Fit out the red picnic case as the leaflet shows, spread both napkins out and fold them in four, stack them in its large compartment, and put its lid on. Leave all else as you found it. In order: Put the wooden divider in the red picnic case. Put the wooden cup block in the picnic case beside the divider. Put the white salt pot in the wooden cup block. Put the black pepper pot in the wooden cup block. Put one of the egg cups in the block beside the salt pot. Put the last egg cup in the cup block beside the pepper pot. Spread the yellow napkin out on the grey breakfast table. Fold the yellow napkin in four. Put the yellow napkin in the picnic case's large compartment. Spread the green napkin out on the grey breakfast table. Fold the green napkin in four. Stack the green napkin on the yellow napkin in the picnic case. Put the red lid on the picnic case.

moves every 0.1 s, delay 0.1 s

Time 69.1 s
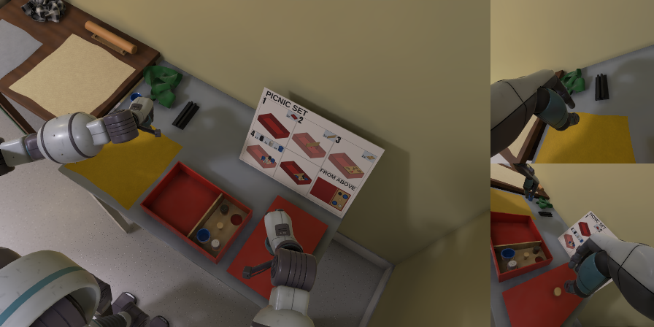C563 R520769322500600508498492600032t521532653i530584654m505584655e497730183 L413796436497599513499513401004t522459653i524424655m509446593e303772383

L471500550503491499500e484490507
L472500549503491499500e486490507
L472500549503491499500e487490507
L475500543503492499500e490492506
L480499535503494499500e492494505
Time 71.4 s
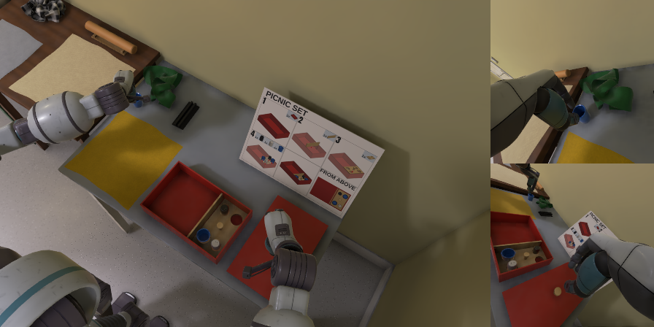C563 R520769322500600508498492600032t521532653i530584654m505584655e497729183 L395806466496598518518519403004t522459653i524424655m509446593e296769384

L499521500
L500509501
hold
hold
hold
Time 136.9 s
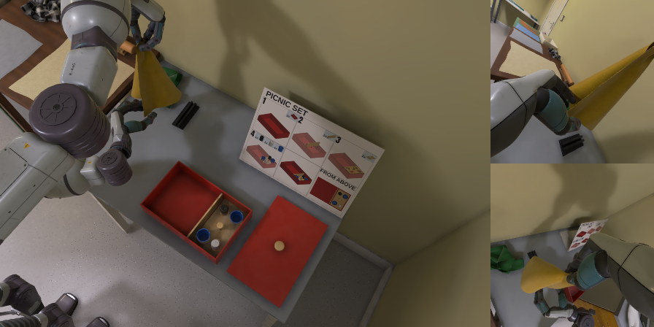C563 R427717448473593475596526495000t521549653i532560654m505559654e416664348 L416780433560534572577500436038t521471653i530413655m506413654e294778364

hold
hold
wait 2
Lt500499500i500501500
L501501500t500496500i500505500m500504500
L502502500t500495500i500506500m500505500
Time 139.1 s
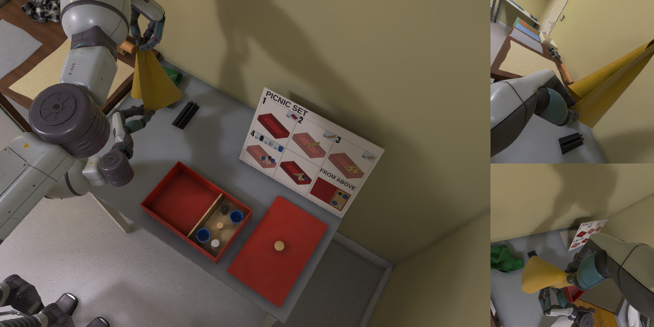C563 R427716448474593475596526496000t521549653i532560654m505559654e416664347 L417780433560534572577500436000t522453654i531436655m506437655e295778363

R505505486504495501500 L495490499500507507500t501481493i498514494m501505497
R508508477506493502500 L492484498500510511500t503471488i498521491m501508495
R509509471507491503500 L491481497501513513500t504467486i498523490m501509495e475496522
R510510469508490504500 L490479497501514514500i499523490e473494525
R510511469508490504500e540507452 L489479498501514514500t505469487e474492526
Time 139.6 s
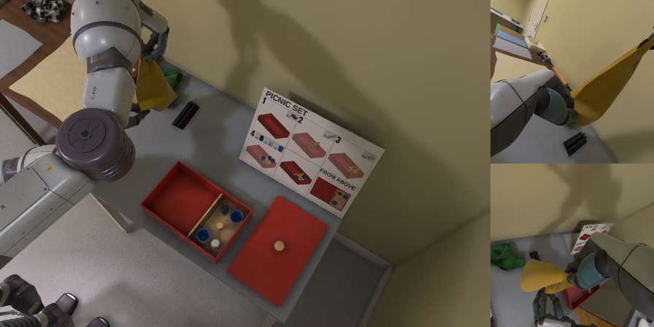C563 R430720438474595481595528511000t521549652i532560654m505559654e434667330 L414773432564545562564513424000t519450653i531439654m506438654e285777371

R510512470508490504500 L490479497500514514500e477491525
R510510470508489504500 L490478498500514515500e478488526
R510510469508489504500 L491478498500515515500e480486526
R510511469508489504500 L491478498501515515500e481485526
R511512469507490504500 L491479498501514514500e482483527
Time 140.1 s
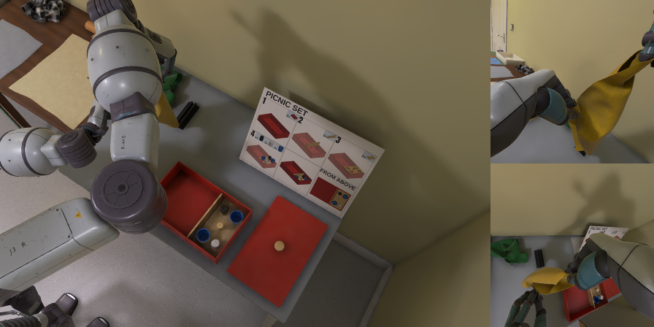C563 R435726423471595489590530532000t520549652i532559654m505559654e450672307 L409763430564562546538526411000t518449653i530439654m506437654e275771384

R511511470508490504500 L491479498500514514500
R511510470508490504500 L491478498500514514500
R510512470508489504500 L491479497500515515500
R507511471508489504500 L491479497500515515500
R504511473508489504500 L492478498500514515500e491474526
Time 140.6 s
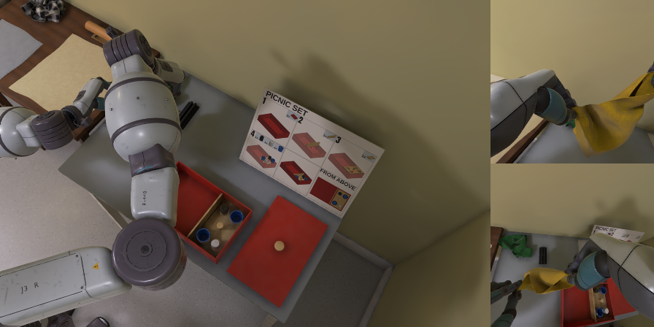C563 R440731409467594497580530552000t520549652i532559654m505559654e459679283 L405753427556577531508533406000t518449653i530439654m506437654e268761396

R500510479508489504500 L492479498500514515500e493472526
R497510484508490504500 L492479498500514515500e494472525
R495508490508490504500 L492480498500514515500e495473523
R494506492508489503500 L492479498500514515500
R494504494508489503500 L492478497500514515500
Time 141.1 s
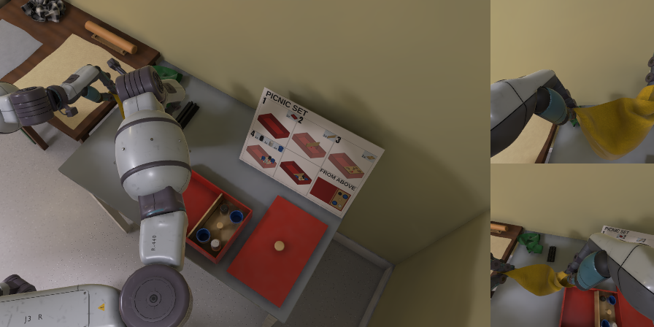C563 R438735401462592503567525569000t519549652i532559654m505559654e462684267 L400743425541589520477531408000t517448653i530439654m506436654e265747408

R493505494508489504500 L492479497500514515500
R492506495508490504500 L493479496500515515500
R491506495508490504500 L493479497500515514500
R490506496508489504500 L493480497500514514500
R489505497508489504500 L492481497500514515500e505469515
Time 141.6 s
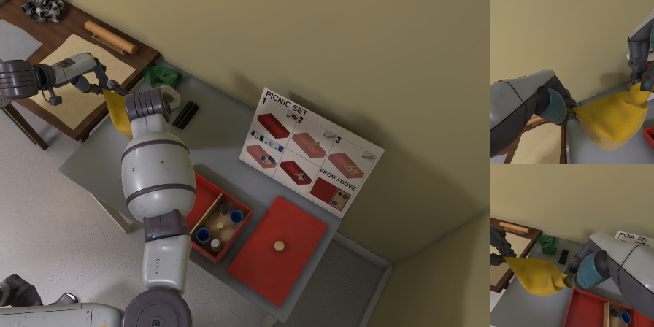C563 R434738399456589508552519584000t519549652i532559654m505559654e462689258 L395733423521597512448522417000t517448652i530440654m506436655e266734416

R489505497508490503500 L493480497500514515500t508472488e507468514
R489506497509490503500 L493479497500514515500e508469513
R489507497509489504500 L493480496500514515500e510471510
R489506497508489504500 L493480496500514515500
R489504497508490504500i497483492 L494479496500514515500
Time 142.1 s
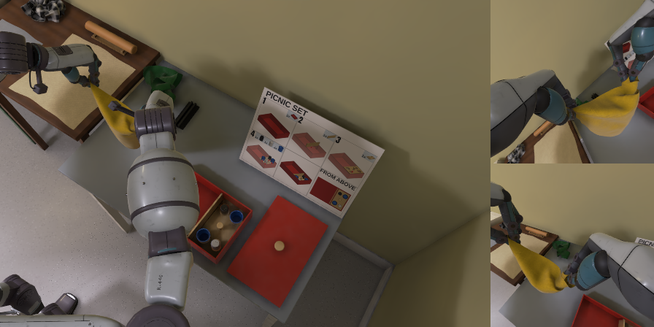C563 R428740398449585511535508593000t519549652i532558654m505559654e462693252 L391723421498599510426506433000t517448652i530440654m506435655e270719422

R489506497508490503500 L494481496500514514500
R491506497506491503500 L494485497500511512500
R494502499505494502500 L496488498500508509500
R497501500503497502500 L498494499
L499498500500502502500
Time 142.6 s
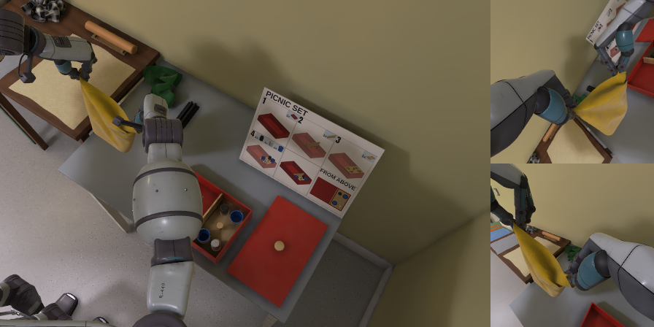C563 R424742397444582513523500597000t518549652i529559654m505560654e461697250 L388716420483598512416492446000t516448652i530440654m506435655e274710424

hold
hold
hold
hold
hold
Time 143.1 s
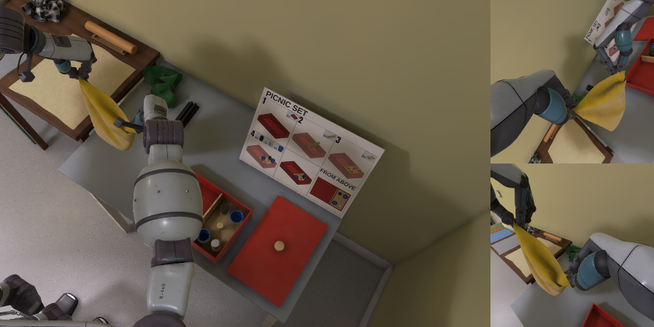C563 R424742397444582513522500597000t518549652i529559654m505560654e461697250 L388716420482598512416491447000t516448652i530440654m506435655e274710425

R500501499500499500500 L501500499
hold
hold
hold
hold
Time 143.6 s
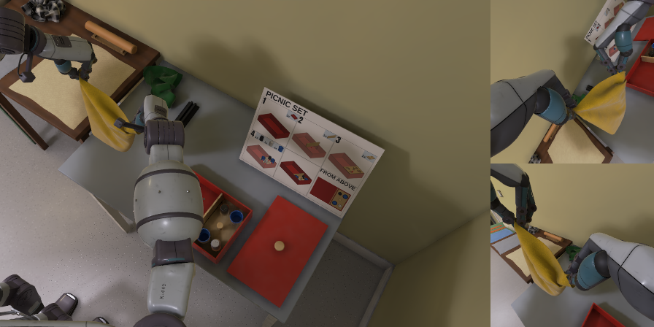C563 R424742397444582512522500598000t518549652i529559654m505560654e461697250 L388716419482598512416491447000t516448652i530440654m506435655e275710424

hold
Rt506522491i499487494m501495496
Rt504505497i500504500m501509499
Rt503486501i501518502m500525503
Rt504480501i501523501m501519500
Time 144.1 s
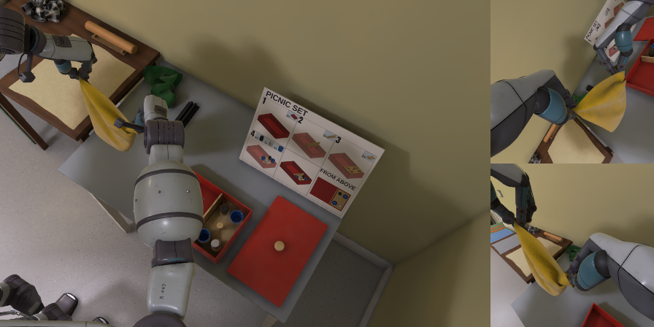C563 R424742397444582512522500598000t518548651i529565655m505570654e461697250 L388716419482598512416491447000t516448652i530440654m506435655e275710424

Rt504478501i501522500m501515499
Rt501489500m500507498
Rt500497500i501505499m500505500
Ri500501500
hold
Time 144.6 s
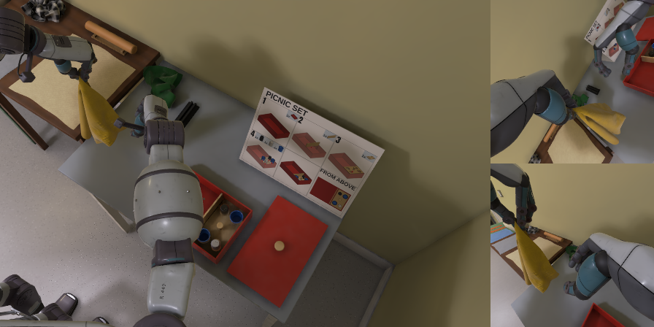C563 R424742397444582512522500598037t522529653i530586654m506586654e461697250 L388716419482598512416491447000t516448652i530440654m506435655e275710424

hold
L500500500501502501500
R500499500 L500500499504504502500
L500500498507507504500
L501500497510510505500
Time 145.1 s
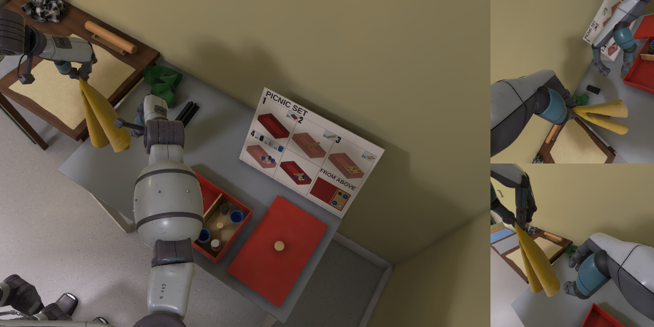C563 R424742397444582512522500598037t521529653i530586655m506586654e461697250 L388717419480596518414491450000t516448652i530440654m506435655e275708425

R499502497501503501500e501496495 L501500497512512506500
R497506494502506503500 L501501497513512507500
R495512489503510505500 L500502497513512507500
R494514485505514506500 L500500497513512506500
R493517482506517507500 L500500497513512506500e498487502
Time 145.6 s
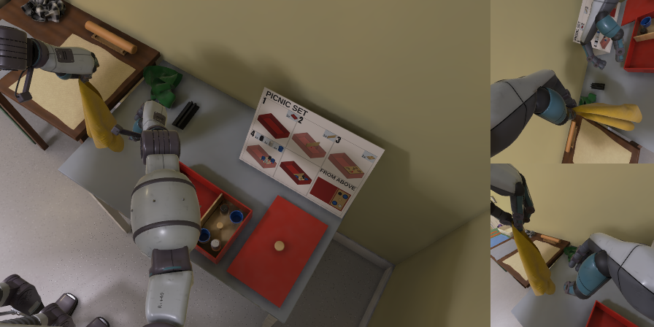C563 R422746394442578523534498594037t521529653i530586655m506586654e461697242 L388717419476587542406490467000t516447652i530440654m506435655e276703426

R491517482506517508500 L499502496512512507500
R491516483506516508500 L499501497512512507500
R491518483506516508500 L499503498511512506500
R491517484506516508500 L500502499510510505500
R491515485506516508500e491518476 L500500500508508504500
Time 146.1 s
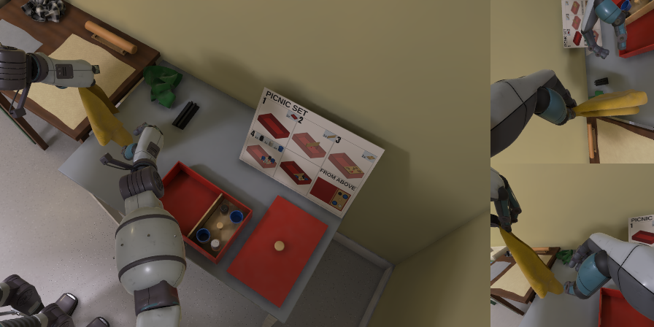C563 R418753386442567547559495580037t521529653i530586655m506586654e458702228 L388717419478574564403485484000t516447652i530440654m506435655e275699427

R492515485506515507500e491517479 L500500499506505503500
R492514486506514507500e490520481 L500501499503503502500
R492514487505514507500e488524483
R492515487505515507500e487526483
R492515486506515507500
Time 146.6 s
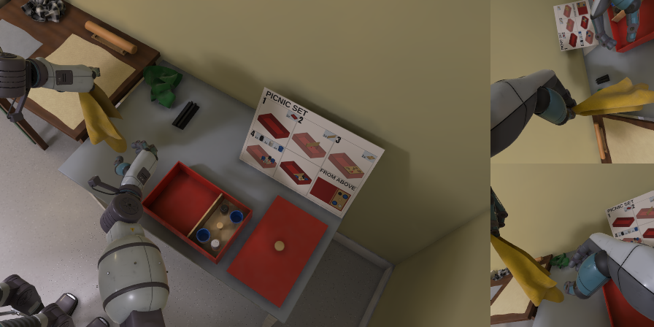C563 R415760379449555566578497562037t521529653i530586655m506586654e452712218 L388716419479570569402483488000t516447652i530440654m506435655e275697427

R492514487505513506500 L499501500
R494511490504511505500
R497506494503507503500
hold
hold
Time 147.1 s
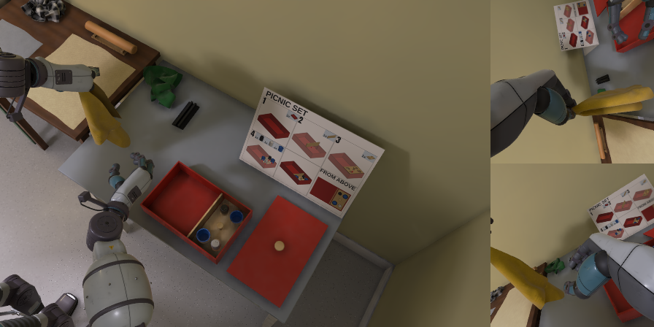C563 R412765375456547577587500549037t521529653i530586655m506586654e448720213 L388717419479570568402482488000t516447652i530440654m506435655e274697427

hold
hold
R499500500
hold
hold
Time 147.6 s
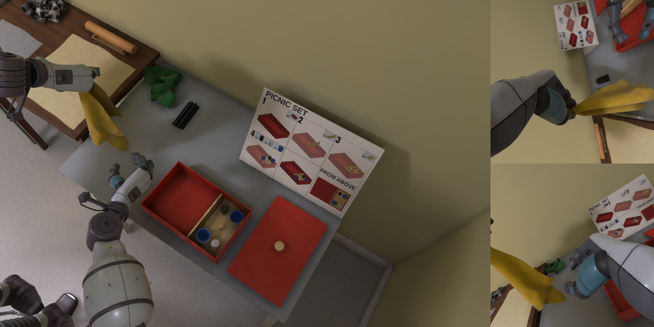C563 R412764375456547577587500549037t521529653i530586655m506586654e448721213 L388717419479570568402482488000t516447652i530440654m506435655e274697427

hold
hold
hold
hold
hold
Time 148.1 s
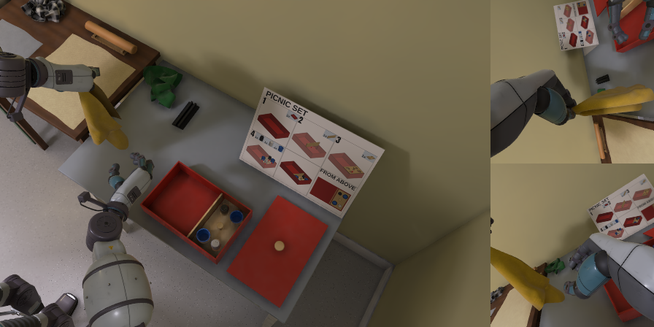C563 R412765375456547577587500549037t521529653i530586655m506586654e448721213 L388717419479570568402482488000t516447652i530440654m506435655e274697427

hold
hold
hold
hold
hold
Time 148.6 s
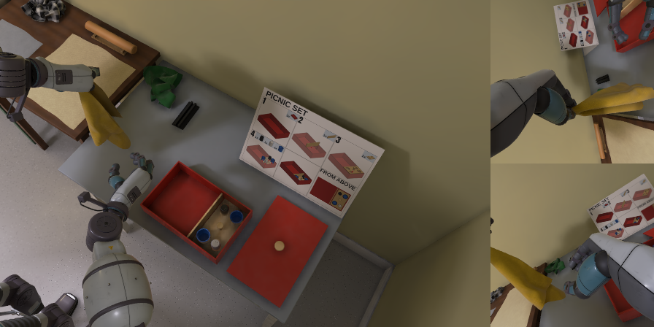C563 R412765375456547577587500549037t521529653i530586655m506586654e448721213 L388717419479570568402482488000t516447652i530440654m506435655e274697427

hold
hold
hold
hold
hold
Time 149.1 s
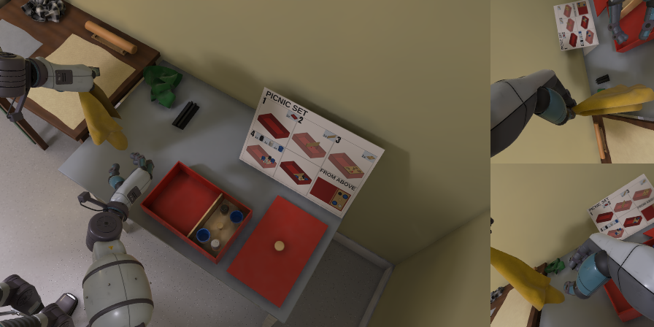C563 R412765375456547577587500549037t521529653i530586655m506586654e448721213 L388717419479570568402482488000t516447652i530440654m506435655e274697427

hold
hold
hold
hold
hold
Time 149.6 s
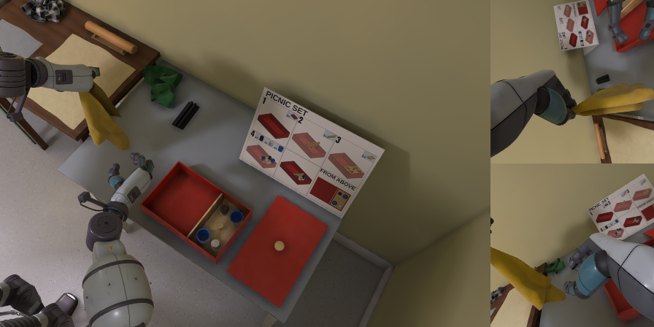C563 R412765375456547577587500549037t521529653i530586655m506586654e448721213 L388717419479570568402482488000t516447652i530440654m506435655e274697427

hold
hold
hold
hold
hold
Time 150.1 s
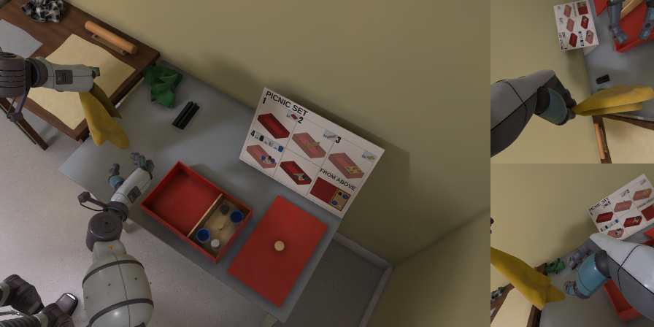C563 R412765375456547577587500549037t521529653i530586655m506586654e448721213 L388717419479570568402482488000t516447652i530440654m506435655e274697427

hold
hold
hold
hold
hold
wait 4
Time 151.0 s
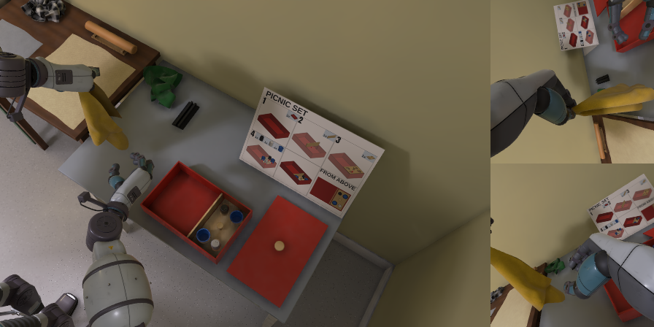C563 R412765375456547577587500549037t521529653i530586655m506586654e448721213 L388717419479570568402482488000t516447652i530440654m506435655e274697427

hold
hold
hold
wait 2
R501501505500496501500i500499500
R502503512500492501500t500504500i500497500m500499500
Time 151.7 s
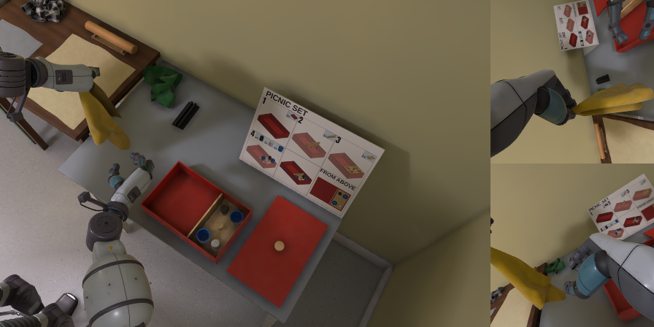C563 R412765376455547576586500551037t521529653i530586655m506586654e448720214 L388717419479570568402482488000t516447652i530440654m506435655e274697427

R503505519501486502500t500501500i500499500
R503506522501483502500t500502500i500498500
R504504521501484502500t500499500i500501500
R503503518501486501500
R502503516501487501500
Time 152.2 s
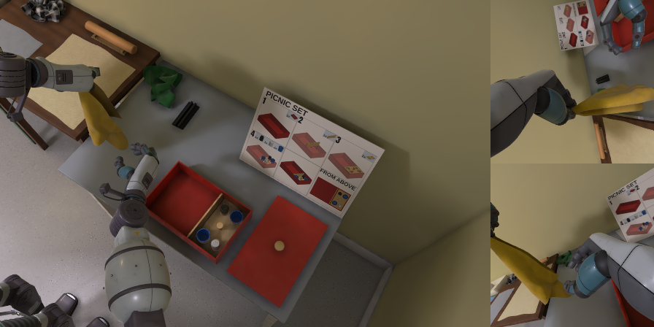C563 R412767385436544563571502570034t522531653i530585655m506586654e452717223 L388717419479570568402482488000t516447652i530440654m506435655e274697427

R501503515500488501500
R502502514500490501500
R502502514500490501500
R502503513500490501500
R502503516501489501500
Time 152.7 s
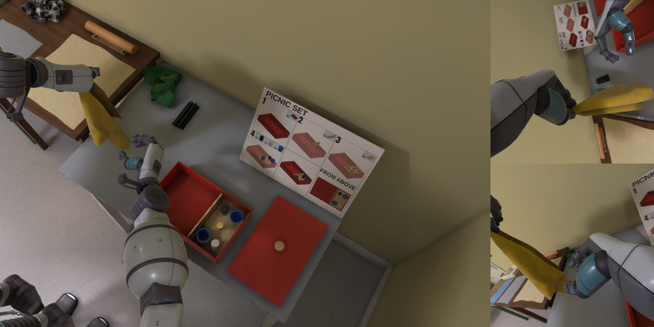C563 R412768392425542550556502583035t521530653i530585655m506586654e459706238 L388717419479570568402482488000t516447652i530440654m506435655e274697427

R502504517501487501500
R502505520500485502500e508478546
R503504523500483502500e505482551
R502507525500481502500e501488556
R502504528501481501500e497491559
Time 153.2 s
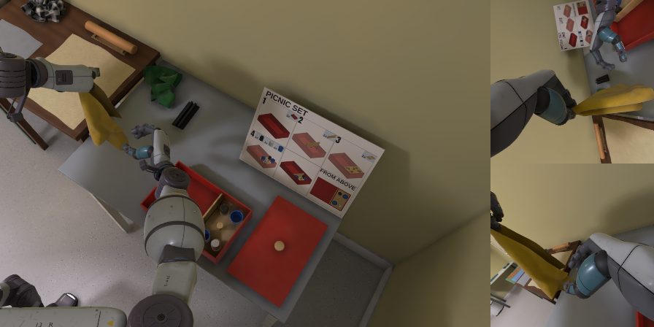C563 R413770401412538529532502595035t521530653i530585655m506585654e461697261 L388717419479570568402482488000t516447652i530440654m506435655e275698427

R501505528501481501500
R500507526501481502500
R500507525500481502500
R498507523500481502500
R493506520501482502500
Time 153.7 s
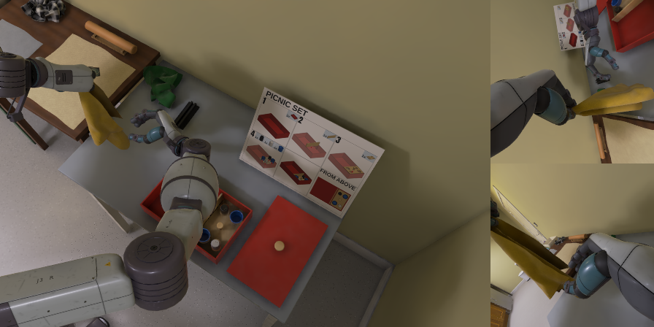C563 R413773412406535499500501600035t521530653i530585655m506585654e455698291 L388717419479570568402482488000t516447652i530440654m506435655e275697427

R485509515501487501500
R478510510500493500500
R472510503500498500500
R469511498
R470511495
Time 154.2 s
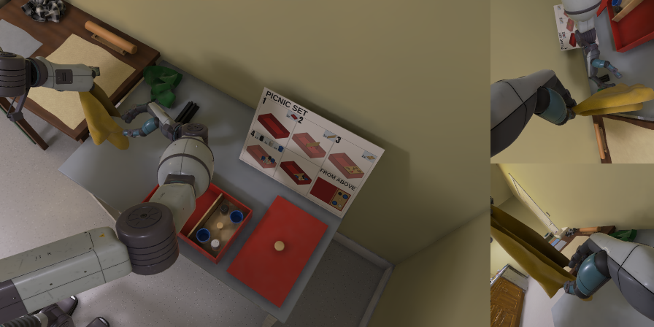C563 R402778416407534488487500599035t521530653i530585655m506585654e450703301 L388717419479570568402482488000t516447652i530440654m506435655e275697427

R477508497
R488504499
R496502500
hold
hold
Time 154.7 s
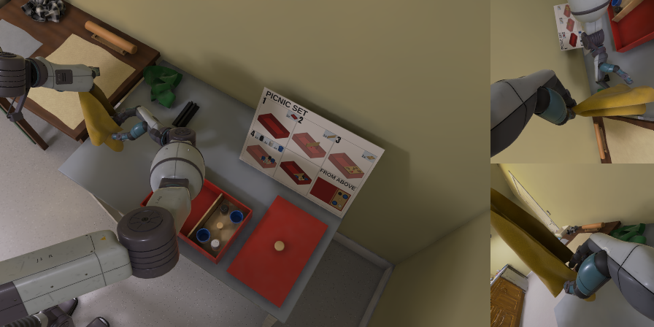C563 R395780415407534488487500599035t521530653i530585655m506585654e450704301 L388717419479570568402482488000t516447652i530440654m506435655e274697427

hold
hold
hold
hold
hold
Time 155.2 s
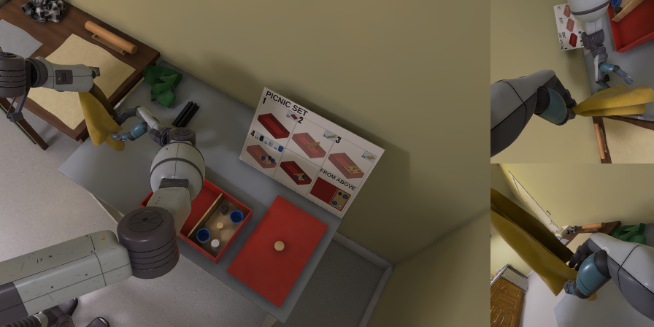C563 R395780415407534488487500599035t521530653i530585655m506585654e450704301 L388717419479570568402482488000t516447652i530440654m506435655e274697427

hold
hold
hold
hold
hold
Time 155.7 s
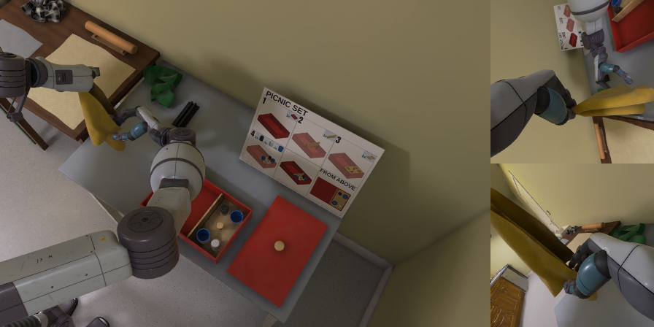C563 R395780415407534488487500599035t521530653i530585655m506585654e450704301 L388717419479570568402482488000t516447652i530440654m506435655e274697427

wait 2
Ri500499500
Rt500503500i500496500m500496500
Rt500504500i500495500m500495500
Ri500495500m500495500
Rt500503500i500495500m500495500
Rt500503500i500495500m500495500
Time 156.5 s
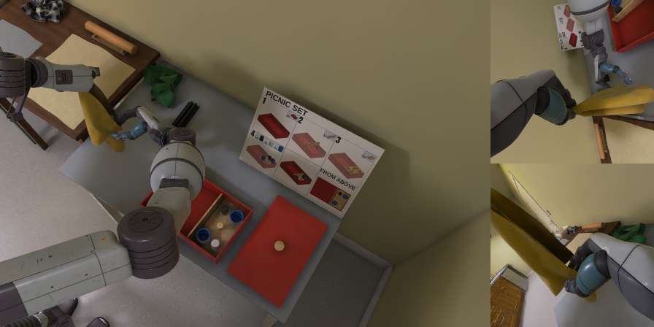C563 R395780415407534488487500599025t522534653i529579655m506580654e450704301 L388717419479570568402482488000t516447652i530440654m506435655e274697427

Rt500503500i500495500m500495500
Rt500503500i500495500m500495500
Rt500503500i500495500m500495500
Rt500504500i500494500m500495500
Ri500494500m500495500
